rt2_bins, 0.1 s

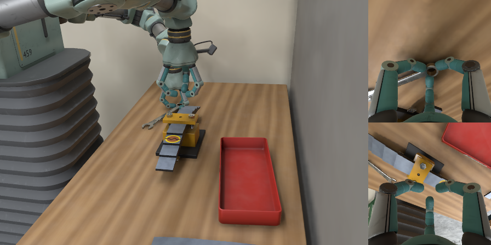R 485 56 1012, 1 0 -100, 1 -100 0, 27, tips 0 -21 133, 18 11 132, -18 11 132. L 397 347 842, 4 7 -100, 31 95 8, 22, tips 0 21 133, 14 -9 129, -18 -10 129. Base. Camera 698 -824 1368, -21 87 -44, 98 21 -4

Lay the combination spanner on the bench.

0 128 128 128 128 128 128 207 128 128 128 128 128 128 128 128 128 128 128 127 128 128 128 242 128 128 128 128 128 128 128 128 128 128 128 128
